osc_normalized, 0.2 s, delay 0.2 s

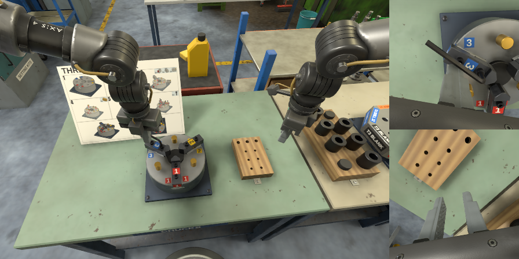R 479 -278 172, 0 0 -100, 86 -50 1, 26. L 480 151 152, 0 -1 -100, -16 -99 1, 0. Base. Camera 125 3 646, 62 -1 -78, -1 -100 0

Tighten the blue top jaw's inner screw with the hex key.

[0.000, 0.000, 0.000, 0.000, 0.000, 0.000, 0.53, -0.166, -0.226, -0.005, -0.001, -0.008, 0.056, 0.99, 0.000, 0.000, 0.000]
